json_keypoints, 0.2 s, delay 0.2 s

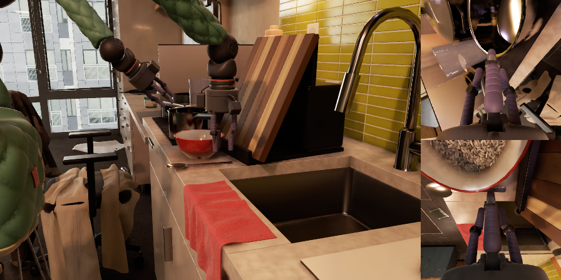R 632 -88 971, 0 0 -100, 84 54 0, 34. L 558 280 1047, 72 13 -68, -49 -60 -63, 40. Camera 353 -933 1205, 27 93 -24, 96 -28 0
{"right": {"points": [632.3, -87.8, 1090.8, 609.0, -102.4, 970.9, 654.6, -73.1, 970.7]}, "left": {"points": [471.3, 265.0, 1129.0, 543.1, 262.3, 1028.2, 572.9, 298.3, 1066.6]}}

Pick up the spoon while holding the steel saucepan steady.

{"right": {"points": [641.8, -79.5, 1061.6, 618.1, -93.6, 941.7, 664.5, -65.5, 941.5]}, "left": {"points": [494.6, 269.4, 1103.5, 566.3, 266.7, 1002.7, 596.1, 302.7, 1041.1]}}
